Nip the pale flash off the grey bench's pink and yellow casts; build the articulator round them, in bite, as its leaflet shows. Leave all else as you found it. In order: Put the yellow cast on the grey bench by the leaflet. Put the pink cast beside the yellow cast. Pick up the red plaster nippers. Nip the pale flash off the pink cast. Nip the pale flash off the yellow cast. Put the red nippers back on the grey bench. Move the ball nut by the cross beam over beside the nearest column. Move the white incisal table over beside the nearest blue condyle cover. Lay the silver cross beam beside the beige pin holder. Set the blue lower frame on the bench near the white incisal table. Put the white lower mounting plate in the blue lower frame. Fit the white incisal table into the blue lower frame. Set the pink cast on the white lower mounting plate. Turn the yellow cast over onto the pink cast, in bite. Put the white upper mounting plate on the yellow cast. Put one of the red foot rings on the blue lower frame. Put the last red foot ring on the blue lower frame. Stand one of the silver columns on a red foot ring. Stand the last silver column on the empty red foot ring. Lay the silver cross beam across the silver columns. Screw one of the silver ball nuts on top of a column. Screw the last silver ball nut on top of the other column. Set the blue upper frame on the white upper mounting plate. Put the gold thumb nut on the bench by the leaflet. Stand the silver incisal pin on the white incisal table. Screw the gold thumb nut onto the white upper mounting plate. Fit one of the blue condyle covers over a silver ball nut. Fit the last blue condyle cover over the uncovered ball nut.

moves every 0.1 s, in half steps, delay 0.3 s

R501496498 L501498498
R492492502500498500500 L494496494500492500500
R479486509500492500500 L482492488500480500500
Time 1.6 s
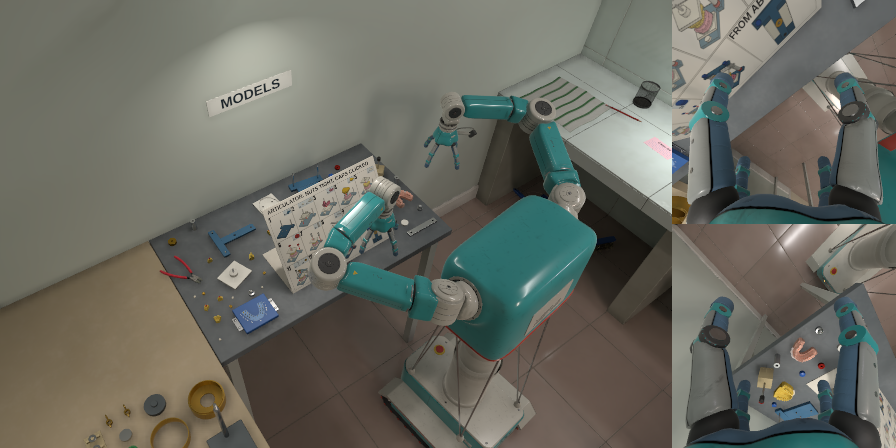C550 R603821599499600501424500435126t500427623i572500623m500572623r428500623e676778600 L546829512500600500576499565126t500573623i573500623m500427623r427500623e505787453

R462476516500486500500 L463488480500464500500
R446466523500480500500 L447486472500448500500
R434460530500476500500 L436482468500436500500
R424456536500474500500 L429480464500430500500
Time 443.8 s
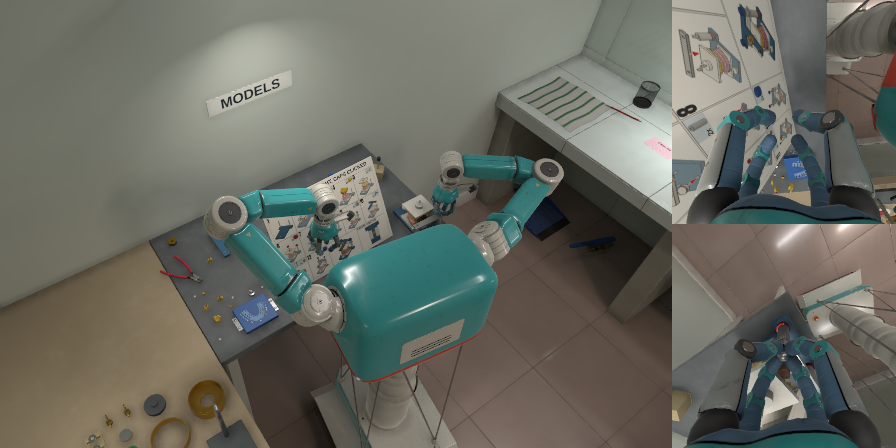C550 R601844555500600500429500429009t500489622i511500622m500511622r488500623e674796547 L503829504500600500594500465029t500522623i521500623m500479623r479500623e441757471

R502508501501546498500i463501465m501462464r540501460
R502508501503578499500i464501465m501462464r540501460
R502508501503560499500i464501465m501462464r540501460
R502508501501526498500i464501465m501462464r540501459
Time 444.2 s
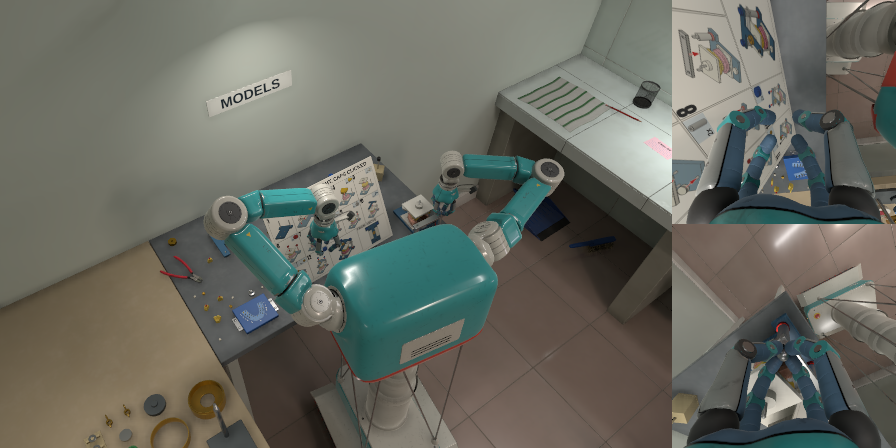C550 R601844555500600499426499433009t500489622i511500622m500511622r488500623e674795547 L503829504500600500594500465029t500522623i521500623m500479623r479500623e441757471

Ri464501465m501462464r540501459
Ri464502465m501462464r540501459
R502508501501508498500i464502465m501462464r540501459
R502508501501546498500i464502465m501462464r540502459
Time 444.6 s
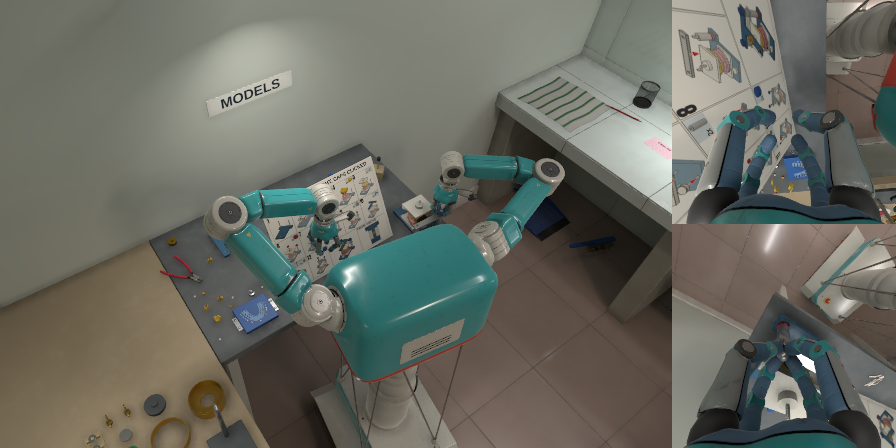C550 R601844555499600500407499464009t500489622i511500622m500511622r488500623e674795547 L503829504500600500594500465029t500522623i521500623m500479623r479500623e441757471

R502508501501580498500i464502465m501462464r540502459
R502508501501562498500i464502465m501462464r540502459
Ri464502465m501462464r541502459
Ri463502465m501462464r541502459
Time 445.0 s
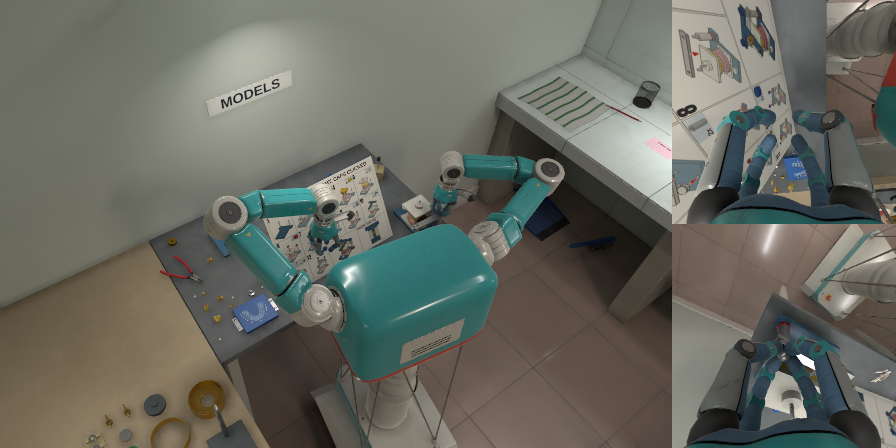C550 R601844555499600500403499477009t500489622i511500622m500511622r488500623e674795547 L503829504500600500594500465029t500522623i521500623m500479623r479500623e441757471

Ri463502465m501462463r541502459
Rt500523484i470502476m501468475r535502472 L500496500t500499500r501500500
R502506501t500508496i488501494m501487494r514501493 L492488493t500496499i496500499m500506498r506500498
R502504501t500499500i501500500m500501500r499500500 L483480484t500499500i499500501m500501500r501500500
Rt500498500i502500500m500502500r498500500 L469472474
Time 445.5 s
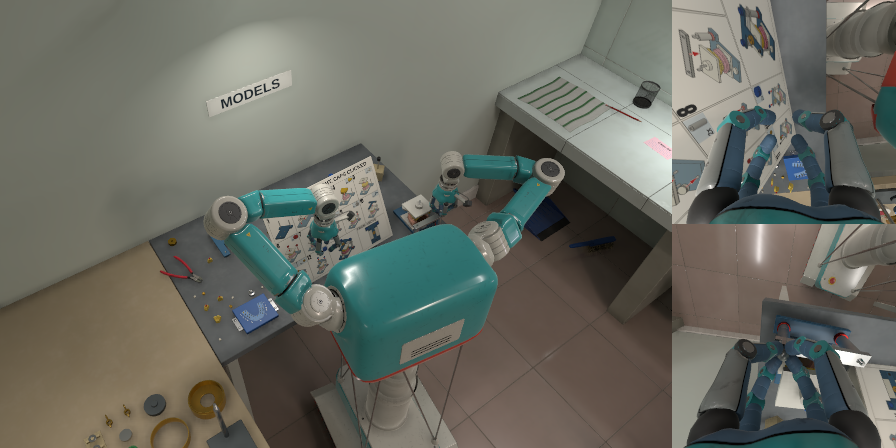C550 R601844555499600500400499503008t500489621i511500622m500511622r488500623e674795547 L503829504500600500594500465029t500522623i521500623m500479623r479500623e441757471

R503502499t500498500i502500500m500503500r497500500 L457468466500496500500i501500501
R501484498 L443470458500472500500e464494419
R503462499 L432472454500448500500e464496406
R512446504i501500500r498500500 L426478456500434500500e465508401
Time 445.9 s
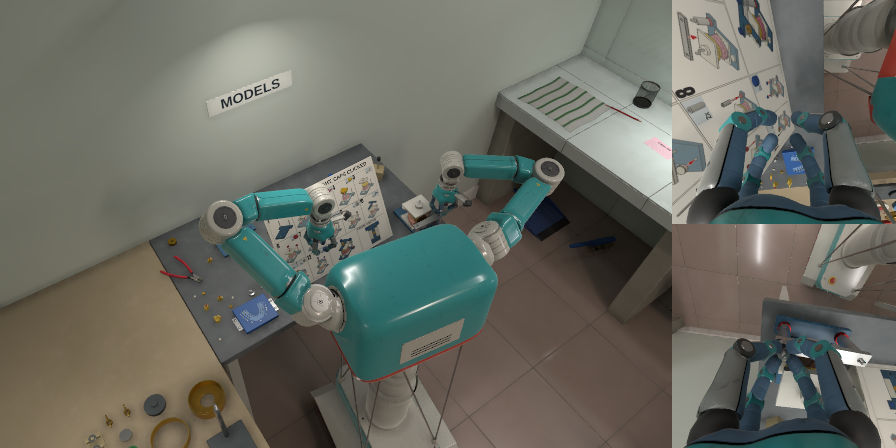C550 R601844555500600500400500504013t500487622i513500622m500513623r486500623e674795547 L499826501500600500594500465026t500520623i520500623m500481623r481500623e437756465

R520442509t500498500i502500500m500501500 L422486460498428499500e469522402
R522452510i503500500m500502500 L419494465498426499500e476528405
R520468509t500498501i502500501 L418502467499426502500
R516480504t500498501i502500501m500502501 L418512472499428502500
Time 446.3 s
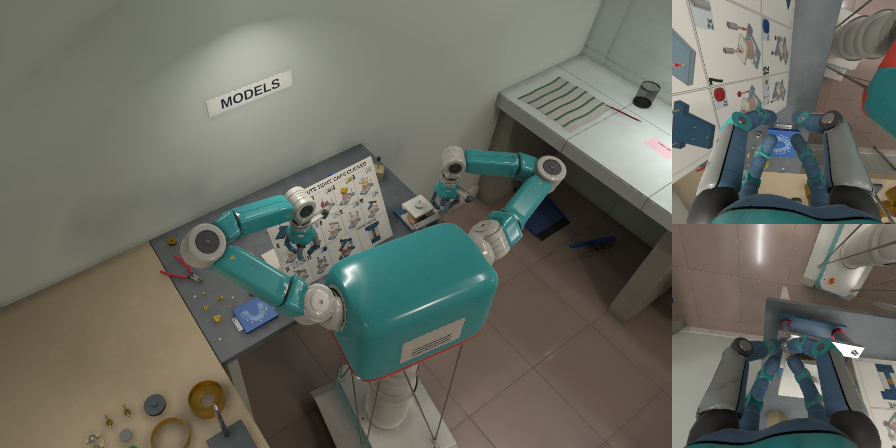C550 R603838555500600500400500504015t500486622i514500622m500515623r484500623e674791546 L485820492500600501600500497027t500520623i520500623m500480623r480500623e429757445

R510488503 L418522479500428500500
R504494502 L423536488500428500500
L430550492499428502500
L444562499499428502500
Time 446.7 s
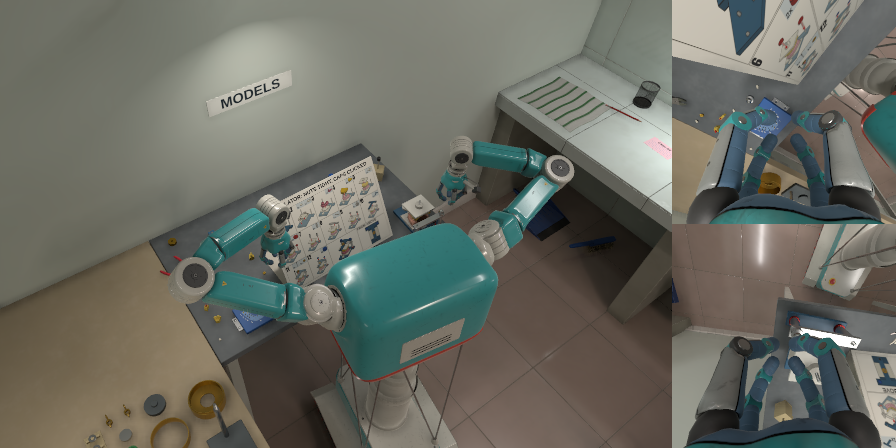C550 R607830557500600500400500504019t500484623i517500623m500516623r483500623e677787542 L467821485500600500586500551027t500520623i520500623m500480623r480500623e425764425

L460572503499430502500
L477572506500446500500
L490562506502466501500
L498548504502484501500e496502516
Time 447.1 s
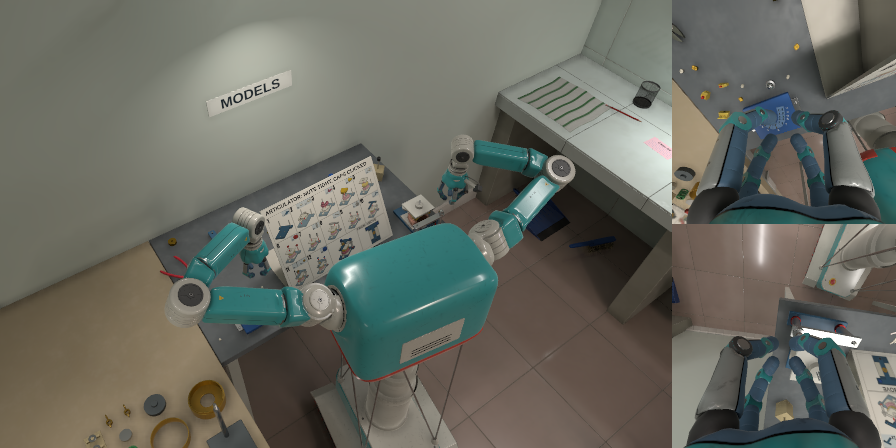C550 R607830558500600500400500504021t500483623i517500623m500518623r483500623e677786542 L451832484500600500547500588027t500520623i520500623m500480623r480500623e423771417

L500536500
L500520500
L501510498500500500500
L501504498
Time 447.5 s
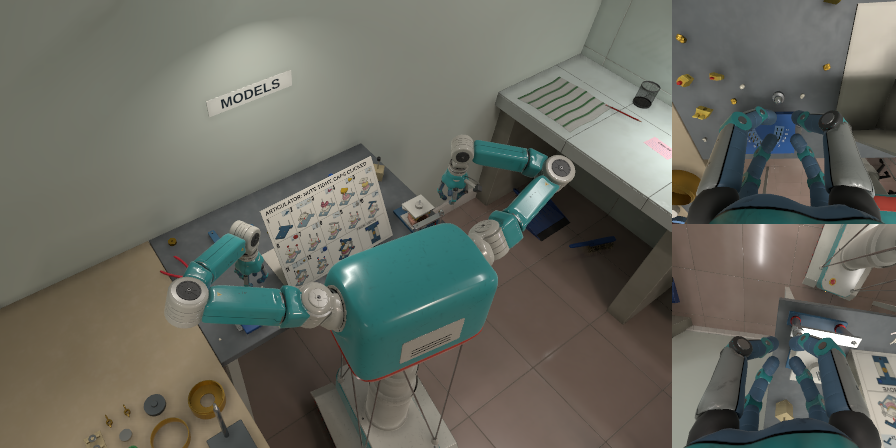C550 R607830558500600500400500504021t500483623i517500623m500518623r483500623e677786542 L448846485500600500520500598027t500520623i520500623m500480623r480500623e422773419

hold
hold
hold
hold
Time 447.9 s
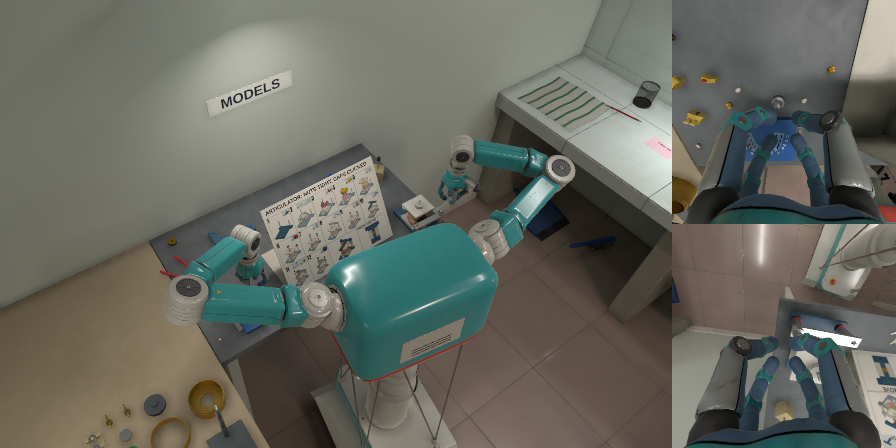C550 R607830558500600500400500504021t500483623i517500623m500518623r483500623e677786542 L448849485501600500519500598027t500520623i520500623m500480623r480500623e422773420

L496508500
L491520500499500502500
L488532501
L488536501
L493538501
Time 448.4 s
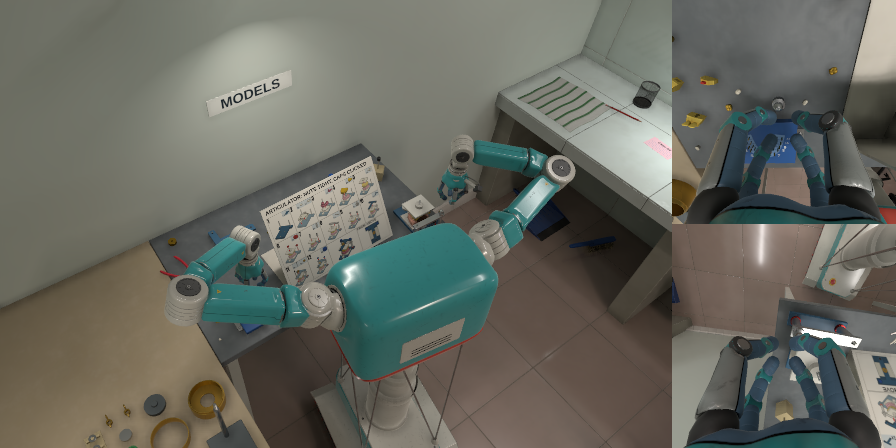C550 R607830558500600500400500504021t500483623i517500623m500518623r483500623e677786542 L447852485500600500519500598027t500520623i520500623m500480623r480500623e421774421

L496538500
L498532499
L499524497
L501516498
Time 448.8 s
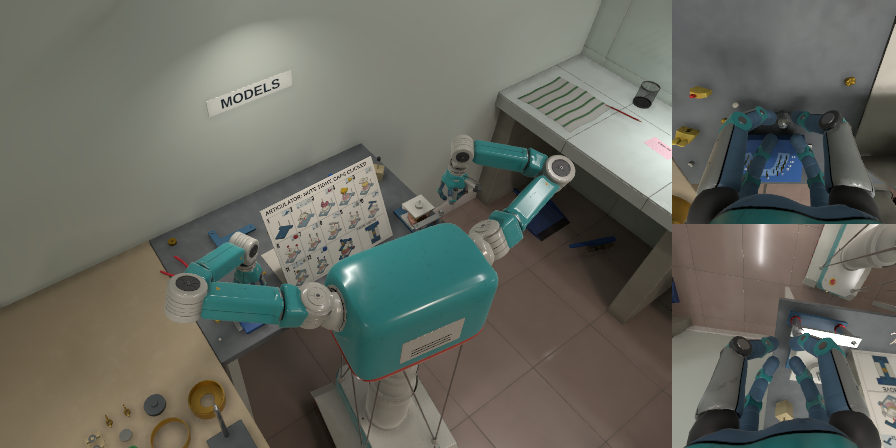C550 R607830558500600500400500504021t500483623i517500623m500518623r483500623e677786542 L445859485500600500519500598027t500520623i520500623m500480623r480500623e420775423

L502512496
L500510496
L501510494r497500501
Lm500498501
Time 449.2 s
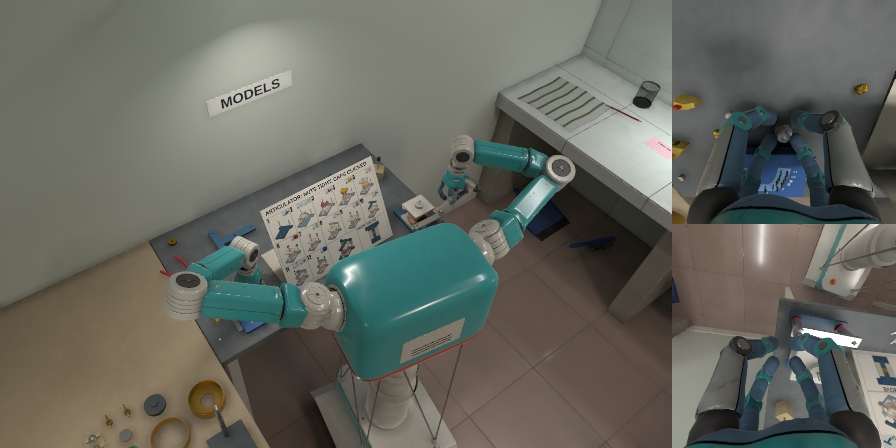C550 R607830558500600500400500504021t500483623i517500623m500518623r483500623e677786542 L445864486500600500519500598026t500520623i520500623m500481623r482500622e420777426

Lr496500501
hold
L501506494m500497501r495500502
L501504494i501500501
Lt500501501
Lr494500502
Li502500501m500496502
hold
Lt500496500i497500500m500502501r501500501
Lt500495500i495500500m500504500r503500500
Lm500505500r504500500
Lt500495500i495500500m500505500r505500500
Lt500495500i495500500m500505500r505500500
